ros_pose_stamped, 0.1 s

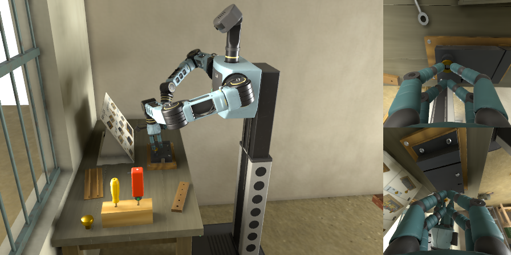R 359 -179 160, 16 55 -82, -96 28 0, 0, tips 18 -6 131, 19 7 131, -19 5 130, -19 -8 130. L 396 -54 107, -15 0 -99, -1 -100 0, 9, tips 19 13 129, 19 -12 130, -19 -5 130, -19 5 130. Base. Camera 440 1355 830, -14 -90 -40, -99 14 2
right_pose: {position: {x: 0.3591, y: -0.1785, z: 0.1596}, orientation: {x: -0.573, y: 0.763, z: 0.180, w: 0.239}}
right_gripper: {position: 0.0000}
right_thumb: {thumb_x: 0.0184, thumb_y: -0.0065, thumb_z: 0.1308}
right_index: {index_x: 0.0186, index_y: 0.0066, index_z: 0.1305}
right_middle: {middle_x: -0.0186, middle_y: 0.0050, middle_z: 0.1305}
right_ring: {ring_x: -0.0186, ring_y: -0.0081, ring_z: 0.1305}
left_pose: {position: {x: 0.3959, y: -0.0536, z: 0.1065}, orientation: {x: -0.997, y: 0.003, z: 0.075, w: 0.002}}
left_gripper: {position: 0.0086}
left_thumb: {thumb_x: 0.0187, thumb_y: 0.0127, thumb_z: 0.1291}
left_index: {index_x: 0.0186, index_y: -0.0121, index_z: 0.1297}
left_middle: {middle_x: -0.0186, middle_y: -0.0048, middle_z: 0.1303}
left_ring: {ring_x: -0.0186, ring_y: 0.0053, ring_z: 0.1302}
base: {forward: 0.0000, left: 0.0000, turn_left: 0.000}

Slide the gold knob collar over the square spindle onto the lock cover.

right_pose: {position: {x: 0.3590, y: -0.1825, z: 0.1600}, orientation: {x: -0.573, y: 0.763, z: 0.180, w: 0.239}}
right_thumb: {thumb_x: 0.0183, thumb_y: -0.0040, thumb_z: 0.1299}
right_index: {index_x: 0.0186, index_y: 0.0028, index_z: 0.1291}
right_middle: {middle_x: -0.0186, middle_y: 0.0009, middle_z: 0.1294}
right_ring: {ring_x: -0.0186, ring_y: -0.0047, ring_z: 0.1291}
left_pose: {position: {x: 0.3969, y: -0.0532, z: 0.1029}, orientation: {x: -0.997, y: 0.002, z: 0.075, w: 0.002}}
left_gripper: {position: 0.0000}
left_thumb: {thumb_x: 0.0185, thumb_y: -0.0010, thumb_z: 0.1231}
left_index: {index_x: 0.0186, index_y: 0.0101, index_z: 0.1182}
left_middle: {middle_x: -0.0186, middle_y: 0.0202, middle_z: 0.1143}
left_ring: {ring_x: -0.0186, ring_y: -0.0197, ring_z: 0.1142}
base: {forward: -0.0001, left: 0.0001, turn_left: 0.000}
